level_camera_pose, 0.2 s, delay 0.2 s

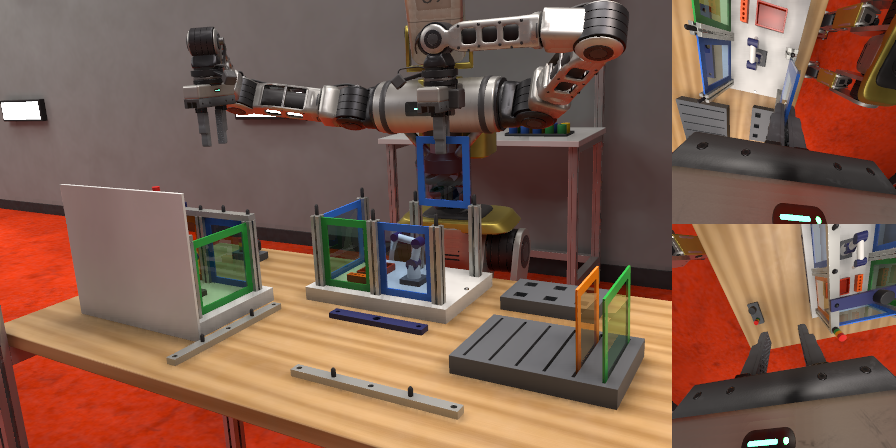R -280 161 1499, 0 100 0, -56 0 -83, 39. L 197 191 1341, 0 100 0, 56 0 83, 2. Base. Camera 477, -2 24 97, 100 7 0
R430540625500600500444500417039 L549548585500600500556500583002 B500500500

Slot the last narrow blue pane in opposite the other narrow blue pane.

L549552585500600500556500583000
